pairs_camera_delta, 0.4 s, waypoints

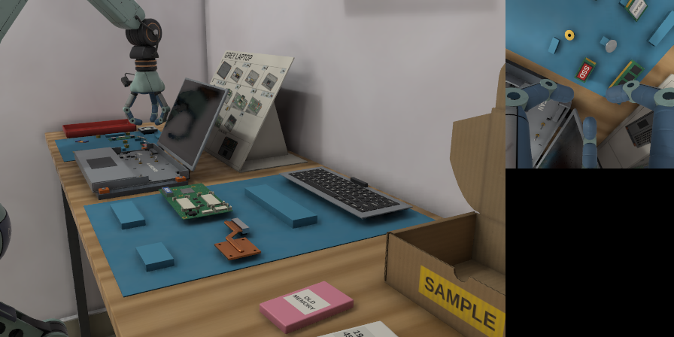R -292 -127 1419, 1 96 28, 90 -13 41, 43, tips 0 -29 133, 25 15 133, -26 15 132. Base. Camera 345, -2 -96 -28

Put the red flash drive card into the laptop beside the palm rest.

position x=+4 y=+38 z=+9 grip=+1 thumb thumb_x=+0 thumb_y=+0 thumb_z=+0 index index_x=+0 index_y=+0 index_z=+0 middle middle_x=+0 middle_y=+0 middle_z=+1 | base forward=+0 left=+0 turn_left=+0.1
